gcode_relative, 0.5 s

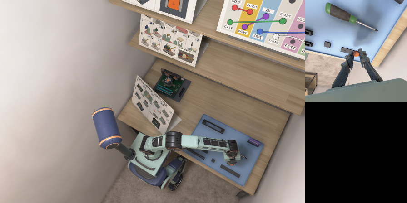R 220 -514 95, -9 -14 -99, 56 -82 7, 20. Base. Camera -139 -499 1800, 26 37 -89, 52 -83 -19

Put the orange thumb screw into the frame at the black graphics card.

G91 G1 X77.5 Y114.2 Z23.7 A-0.3 B-13.1 C-21.0 S12.5
